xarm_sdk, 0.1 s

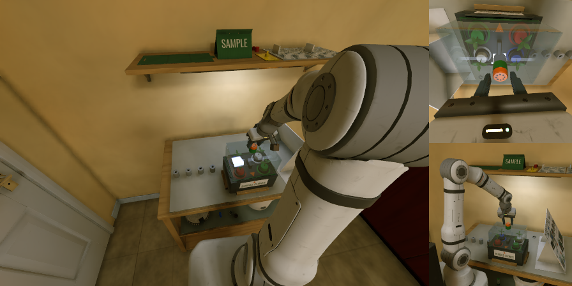R 494 -95 275, 34 6 -94, -20 98 -1, 43. Base. Camera 6 142 750, 73 -7 -68, -10 -100 0
arm.set_servo_cartesian([493.6, -94.6, 274.8, -179.6, 20.5, -168.2])
arm.set_gripper_position(332)
base.move(0.0, 0.0, 0.0)

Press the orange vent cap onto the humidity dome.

arm.set_servo_cartesian([493.5, -94.6, 274.9, -179.7, 20.4, -168.3])
arm.set_gripper_position(367)
base.move(0.1, 0.0, 0.0)
